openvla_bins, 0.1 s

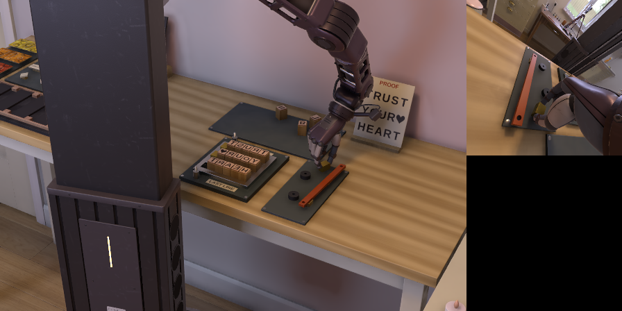R 219 16 1861, 0 85 53, -81 31 -49, 9, tips 13 24 104, 14 55 105, 6 36 60, -8 33 53, -18 33 48. Base. Camera 1858, -1 -85 -53

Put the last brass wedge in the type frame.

124 119 123 130 125 126 0 128 128 128 128 128 128 128 128 127 128 128 127 128 128 128 128 128 128
